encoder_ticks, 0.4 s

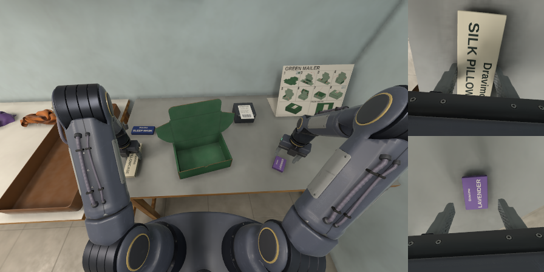R joints 7 29 -21 103 -12 42 12, 421 -385 80, 0 0 -100, -49 -87 0, 72. L joints -5 46 -41 98 18 36 -33, 455 367 15, 1 0 -100, 6 -100 0, 57. Torso joints 535. Base. Head 0 52. Camera 48 0 721, 61 0 -79, 0 -100 0
2133,2374,1805,3221,1909,2523,2190,72,1986,2577,1584,3165,2249,2454,1667,57,535,0,0,2048,2049,2640

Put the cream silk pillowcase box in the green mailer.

2133,2374,1805,3222,1909,2522,2189,72,1886,2494,1516,3201,2208,2521,1698,53,535,0,0,2048,2049,2640
